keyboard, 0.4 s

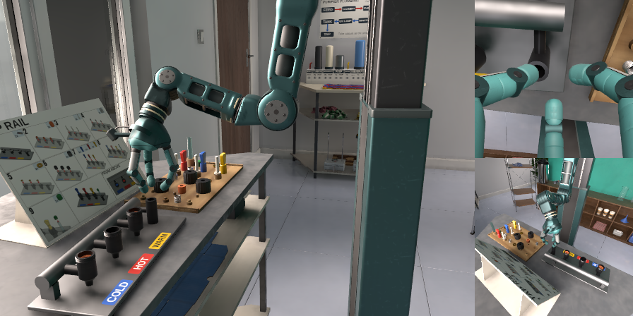R -210 336 922, -1 100 -1, 63 1 78, 34, tips 0 -25 153, 22 13 153, -22 13 152. Base. Camera 439, -1 29 96, 100 3 0

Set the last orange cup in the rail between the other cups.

> d21 f10 w91 e7
